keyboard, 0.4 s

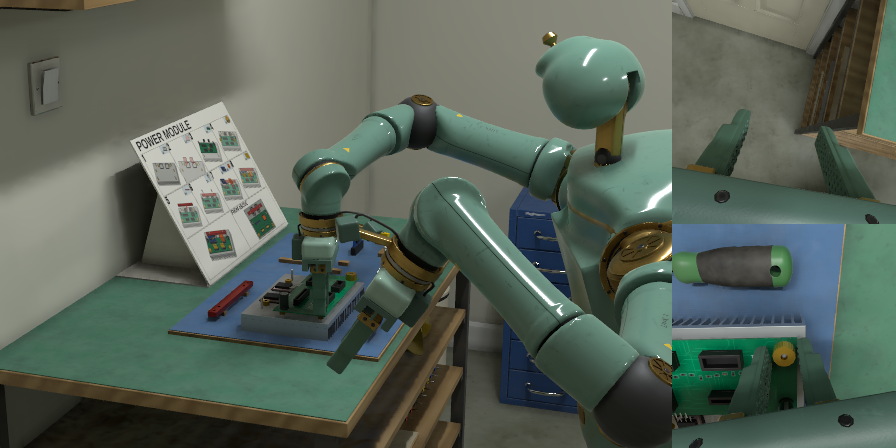R -20 638 1693, 0 100 1, -10 1 -99, 25. L 16 518 1222, -53 84 13, 25 0 97, 60. Camera 702, 0 29 96, 100 -1 0

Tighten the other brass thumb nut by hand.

R> f1 s1 x16
